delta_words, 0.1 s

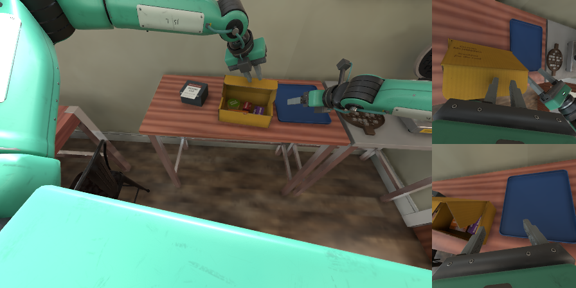R 316 417 491, -25 69 68, 97 15 20, 81. L 129 328 511, 46 86 23, 88 -40 -26, 24. Base. Camera 533, 0 81 58, 100 0 0

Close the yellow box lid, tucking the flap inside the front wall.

R right 5 up 4 away 23 tipnear 5 ccw 5 tipleft 4 L down 5 near 4 tipaway 0 open 1 B500500500
